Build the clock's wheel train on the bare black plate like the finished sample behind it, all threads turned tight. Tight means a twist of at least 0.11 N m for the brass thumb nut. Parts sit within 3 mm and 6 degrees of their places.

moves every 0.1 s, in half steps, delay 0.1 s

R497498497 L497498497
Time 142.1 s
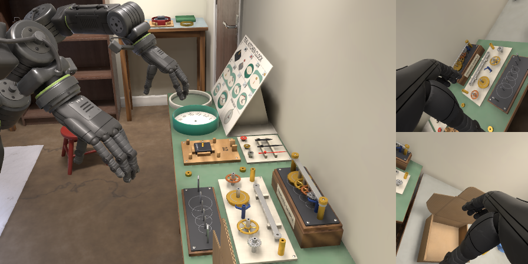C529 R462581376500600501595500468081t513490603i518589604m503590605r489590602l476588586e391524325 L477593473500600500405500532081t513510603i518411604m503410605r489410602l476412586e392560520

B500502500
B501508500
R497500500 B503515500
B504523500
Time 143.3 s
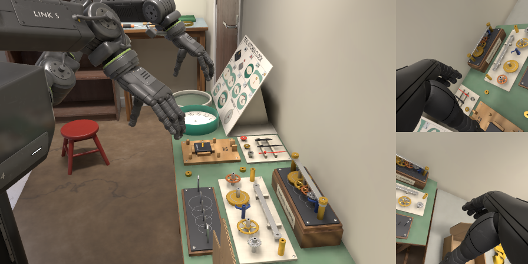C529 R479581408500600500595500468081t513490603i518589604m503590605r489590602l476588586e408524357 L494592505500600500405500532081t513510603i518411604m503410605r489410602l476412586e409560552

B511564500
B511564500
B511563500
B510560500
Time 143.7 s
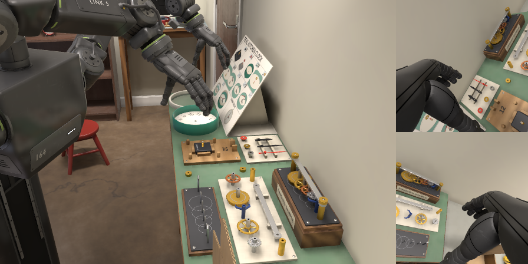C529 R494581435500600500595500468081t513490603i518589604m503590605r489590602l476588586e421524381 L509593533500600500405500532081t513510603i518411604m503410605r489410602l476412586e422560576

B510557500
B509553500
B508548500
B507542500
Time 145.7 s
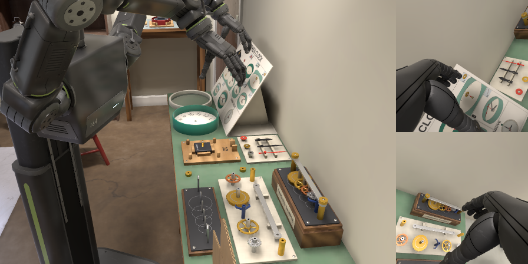C529 R513581470500600500595500468081t513490603i518589604m503590605r489590602l476588586e442524420 L528593568500600500405500532081t513510603i518411604m503410605r489410602l476412586e443560614

hold
Rr500495501l500499500
Ri501500500m501500500r500472498l501485506
Ri502500500m502500500r501448478l504459500
Rr502454460l506448478
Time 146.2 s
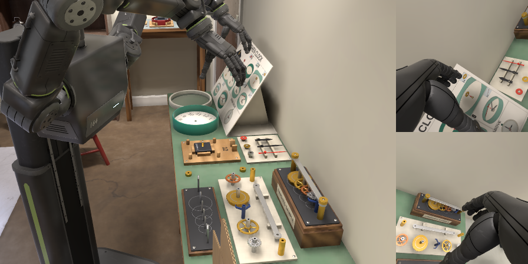C529 R513581471500600500595500468081t513490603i518589604m504590605r489580603l477583588e442524420 L528593568500600500405500532081t513510603i518411604m503410605r489410602l476412586e443560615

Rr500476459l504464462
Rr501494478l502487468
Rr501499493l500500485
Rr501500498l500501494
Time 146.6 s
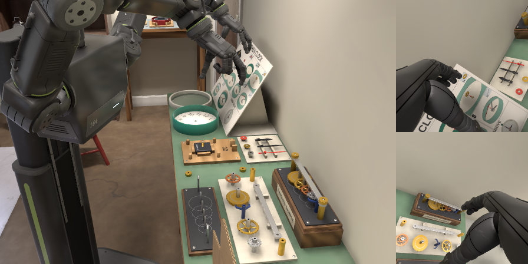C529 R513581471500600500595500468081t513489603i520589604m505590605r491534560l482532557e442524420 L528593568500600500405500532081t513510603i518411604m503410605r489410602l476412586e443560615

R498506496500494500500t500505501i500493501m500495500r500501497
R504520493500484500500
R510536490500472500500t500504501m500495500r500500498
R515550487500462500500t500504501m500499500
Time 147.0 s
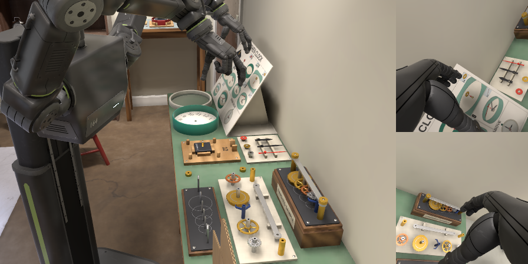C529 R513582470500600500596500471079t513493604i520583605m505586605r492534556l482533551e443525418 L528593569500600500405500532081t513510603i518411604m503410605r489410602l476412586e443560614

R518560484500454500500t500510502i500496501m500497501r500500498l501500498
R518564484501450499500t500501500i500499500m500499500r500500499l501500499
R519564482501450499500t500505501i500497501m500497500e524548451
R518564484501450499500t500509501i500496501m500494500r500500498l500500498
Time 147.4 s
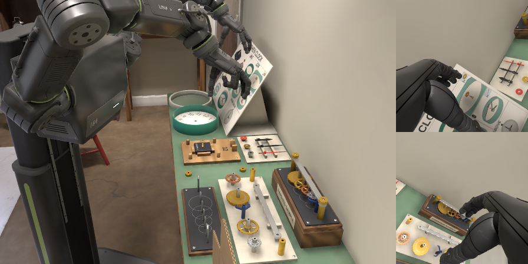C529 R517592468499600500600501495069t513500606i520580606m505583606r492534555l482533549e447531411 L528593568500600500405500532081t513510603i518411604m503410605r489410602l476412586e443560614

R519564482500450500500t500497499i500502500m500500499r500500501l500500501
R518566484500450500500i500504499m500502500l500500501
R519566482500450500500
R519566482501450499500m500501500
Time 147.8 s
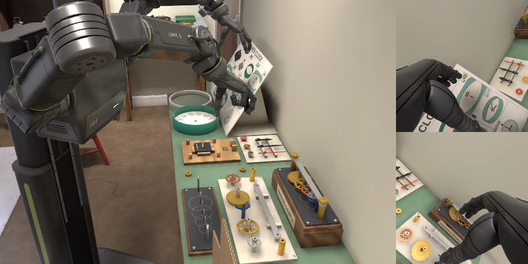C529 R520603465499600500597501524069t513499605i520581606m505581605r492534555l482533550e451540403 L528593568500600500405500532081t513510603i518411604m503410605r489410602l476412586e443561615

R521564484501450499500
R521564484501450499500e524570471
R521564484500450500500
R519564482500450500500
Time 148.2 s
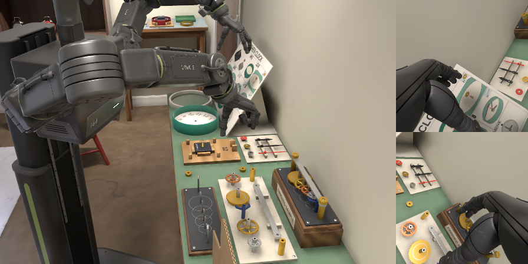C529 R524614463500600500586500551074t513496604i520582605m505582605r492534556l482533550e455552396 L528593568500600500405500532081t513510603i518411604m503410605r489410602l476412586e443561615

R518562484500452500500
R514556485501456499500
R511544488501466499500
hold
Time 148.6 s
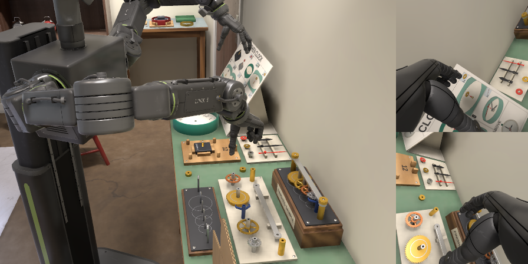C529 R528625460499600500568501573074t513496604i520582605m505582605r492534556l482533550e459566393 L528593568500600500405500532081t513510603i518411604m503410605r489410602l476412586e443561615

R501510496
R499502499499498499500
hold
hold
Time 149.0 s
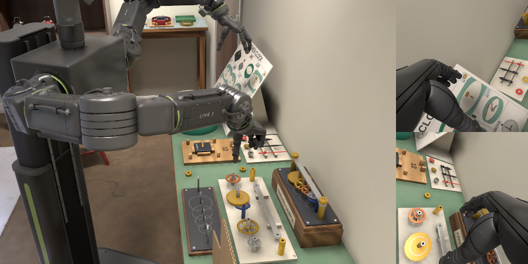C529 R529628460499600500562500579074t513496604i520582605m505582605r492534556l482533550e460570392 L528593568500600500405500532081t513510603i518411604m503410605r489410602l476412586e443561615

hold
hold
R496498499
R494496497
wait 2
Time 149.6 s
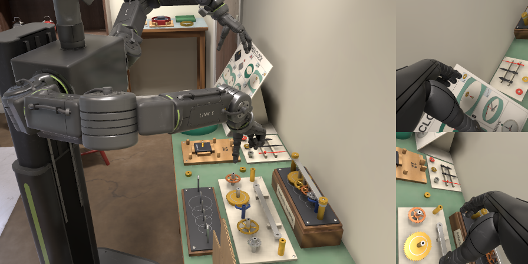C529 R529628460500600500562500579074t513496604i520582605m505582605r492534556l482533550e460570393 L528593568500600500405500532081t513510603i518411604m503410605r489410602l476412586e443561615

hold
R493526502
R489556503e507520501
R485592505e511536502
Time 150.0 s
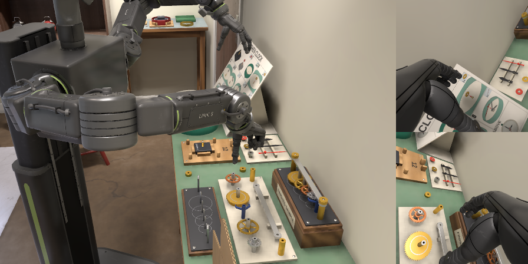C529 R528630460500600500562500579074t513496604i520582605m505582605r492534556l482533550e460570392 L528593568500600500405500532081t513510603i518411604m503410605r489410602l476412586e443561615

R483612506e514544505
R485616505e516546509
R487608505
R492592500
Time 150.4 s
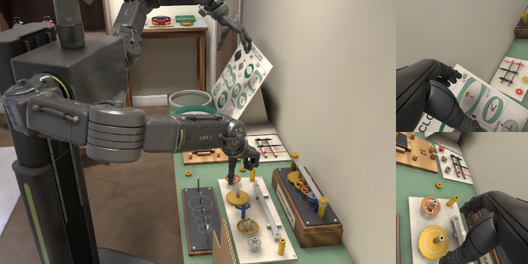C529 R526648461500600500562500579074t513496604i520582605m505582605r492534556l482533550e462577393 L528593568500600500405500532081t513510603i518411604m503410605r489410602l476412586e443561615

R496576499501500499500
R496550499
hold
R497506500
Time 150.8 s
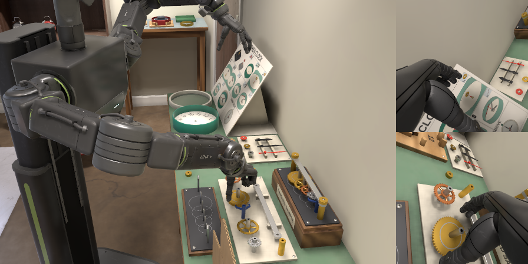C529 R525660461500600500562500579074t513496604i520582605m505582605r492534556l482533550e464584394 L528593568500600500405500532081t513510603i518411604m503410605r489410602l476412586e443561614

hold
hold
R499508499
R499518499t500503500i500498500m500497500
R497526497t500509500i500492500m500491500
